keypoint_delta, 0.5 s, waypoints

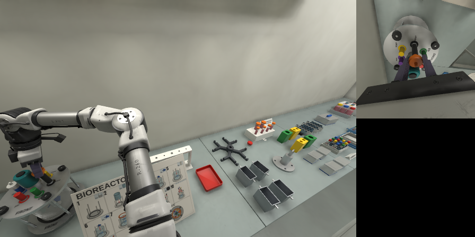R -548 430 272, -17 97 -19, 73 -1 -68, 34. Base. Camera 700, 0 56 83, 100 0 0

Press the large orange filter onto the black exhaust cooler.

R500504500491500508509499492 B499500500
